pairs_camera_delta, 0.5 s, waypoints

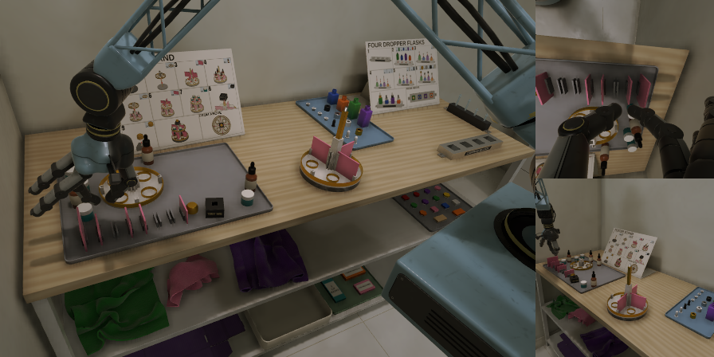R -364 38 813, -29 72 63, -85 11 -51, 8, tips 0 -17 175, 30 125 157, 0 15 178, -30 124 157. Camera 684, 10 -80 -60

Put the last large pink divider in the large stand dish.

position x=-56 y=+25 z=-7 rotation rx=+0.0 ry=+0.6 rz=+1.6 grip=-1 thumb thumb_x=+0 thumb_y=+0 thumb_z=+0 index index_x=+0 index_y=+0 index_z=+1 middle middle_x=+0 middle_y=+0 middle_z=+0
